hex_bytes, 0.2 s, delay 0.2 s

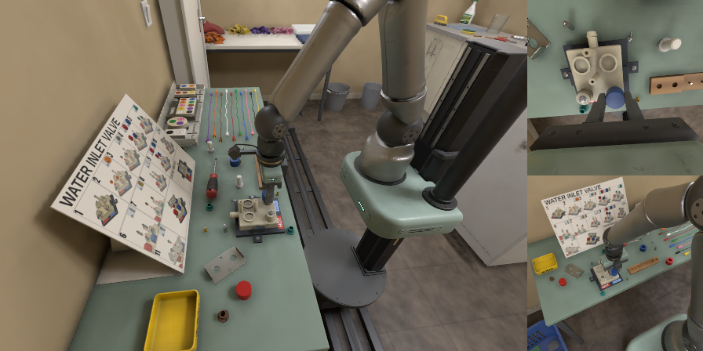R 26 492 471, 0 100 0, -11 0 99, 33. Base. Camera 1379, 2 67 74, 100 -3 0

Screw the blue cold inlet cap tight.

7FF7FF805805800D44C10800800800
